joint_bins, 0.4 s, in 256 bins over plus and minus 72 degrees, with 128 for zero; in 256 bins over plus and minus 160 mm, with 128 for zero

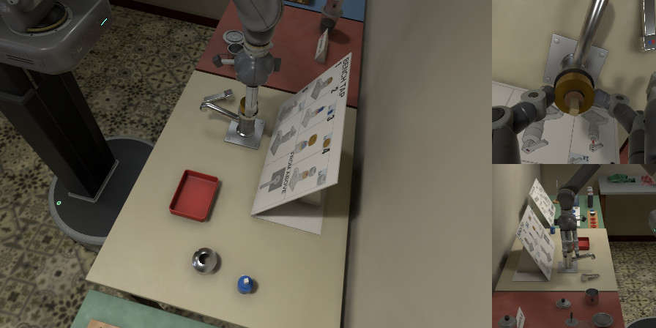R joints -3 35 1 104 -13 48 -112, 603 35 137, 0 0 -100, -23 97 0, 44, tips 0 -35 175, 30 101 174, 0 33 177, -30 94 176. Torso joints 856. Camera 695 -588 786, -7 54 -84, 97 24 8

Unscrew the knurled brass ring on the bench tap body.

141 129 145 128 113 130 71 48 128 128 128 128 128 128 128 129 129 128 128 128 128
